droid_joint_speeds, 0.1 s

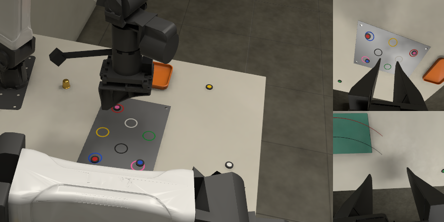R joints -1 28 69 86 87 0, 399 -295 128, -4 6 -100, 2 100 6, 75. L joints 31 10 95 72 90 27, 296 132 111, 3 -3 -100, 8 100 -2, 33. Camera 359 -603 804, 6 71 -70, 100 -1 8

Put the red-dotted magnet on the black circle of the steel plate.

[0.00, 0.00, 0.00, 0.00, 0.00, 0.00, 0.00, 0.58, 0.23, 0.16, -0.35, 0.00, 0.62, 0.56]
